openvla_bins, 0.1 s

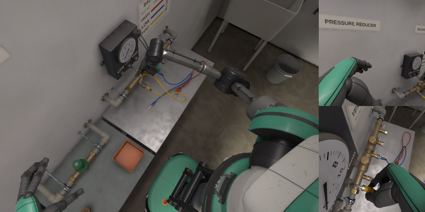R -89 -156 835, -61 48 63, 49 -39 78, 0, tips 14 35 125, 17 55 126, 7 45 62, -11 43 56, -22 42 51. L -247 183 451, 18 -40 90, 68 71 18, 96, tips 15 12 123, 21 -106 124, 4 -106 125, -13 -107 122, -28 -104 102. Base. Camera 990, 7 -40 -91

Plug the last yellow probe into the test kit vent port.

127 127 127 128 128 128 0 128 128 128 128 128 128 128 128 128 128 128 128 128 128 128 128 128 128 128 128 128 255 128 128 128 128 128 128 128 128 128 128 128 128 128 128 128 128 128 128
